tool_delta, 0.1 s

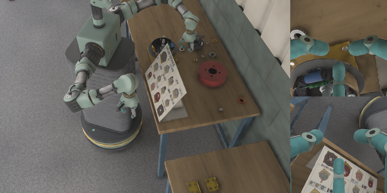R -80 1246 851, 0 100 0, -38 0 93, 50, tips 0 -33 147, 29 16 147, -29 17 147. L 299 1400 1502, -1 100 0, 39 0 -92, 30, tips 0 23 133, 20 -11 133, -20 -11 132. Base. Camera 1518, 0 80 61, 100 0 0

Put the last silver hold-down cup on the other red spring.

R500500500500500500501t500500500i500500500m501500500 L562512521500501492501t500500500i500500500m500500500 B500500500
